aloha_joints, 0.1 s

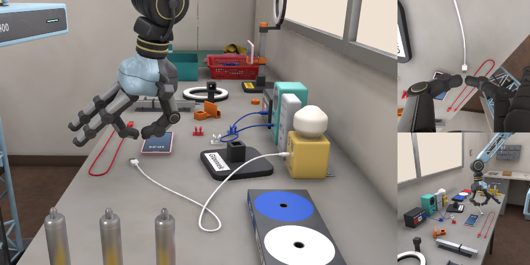R joints 60 57 54 128 -64 48 -172, 480 -106 66, -20 7 -98, -81 -57 12, 4, tips 0 -14 158, 30 125 157, 0 12 160, -30 125 157. Torso joints 577. Camera 722 -829 351, -15 93 -34, 99 16 1
[1.048, 1.000, 0.938, 2.237, -1.123, 0.843, -3.009, 0.02, 0.000, -0.014, 0.158, 0.030, 0.125, 0.157, 0.000, 0.012, 0.160, -0.030, 0.125, 0.157, 0.577]

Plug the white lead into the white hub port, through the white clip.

[1.079, 1.042, 0.984, 2.253, -1.184, 0.904, -3.003, 0.02, 0.000, -0.014, 0.158, 0.030, 0.124, 0.157, 0.000, 0.012, 0.160, -0.030, 0.125, 0.157, 0.576]
